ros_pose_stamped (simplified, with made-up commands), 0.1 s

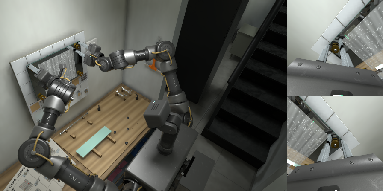R 714 -190 650, 100 -5 0, -2 -51 86, 37. L 727 81 651, 100 -5 -1, -3 -49 -87, 37. Base. Camera -57 506 1315, 31 -64 -70, -84 -54 12
right_pose: {position: {x: 0.7138, y: -0.1895, z: 0.6496}, orientation: {x: 0.625, y: 0.333, z: 0.604, w: 0.365}}
right_gripper: {position: 0.0373}
left_pose: {position: {x: 0.7273, y: 0.0807, z: 0.6513}, orientation: {x: -0.603, y: 0.373, z: -0.618, w: 0.340}}
left_gripper: {position: 0.0369}
base: {forward: 0.0000, left: 0.0000, turn_left: 0.000}

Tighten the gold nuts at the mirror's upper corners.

right_pose: {position: {x: 0.7141, y: -0.1895, z: 0.6493}, orientation: {x: 0.520, y: 0.480, z: 0.492, w: 0.508}}
left_pose: {position: {x: 0.7276, y: 0.0807, z: 0.6510}, orientation: {x: -0.664, y: 0.245, z: -0.675, w: 0.210}}
